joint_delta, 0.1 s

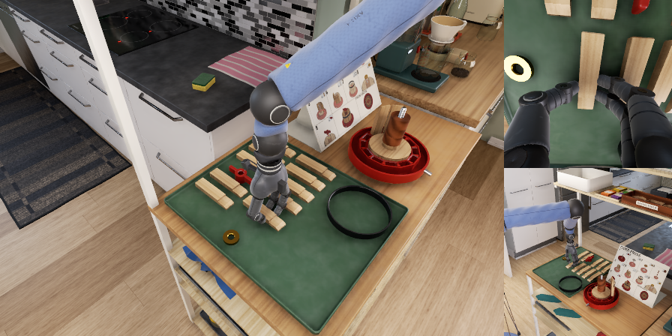R joints 94 15 -128 94 -53 1 -117, 748 -33 27, 1 -1 -100, 26 -97 1, 26, tips 0 -26 176, 15 24 178, -15 23 178. Torso joints 900. Base. Camera 295 295 736, 61 -38 -69, -53 -85 -1

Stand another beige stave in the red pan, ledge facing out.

R510514507517498500512485t500516495i500487496m500487496
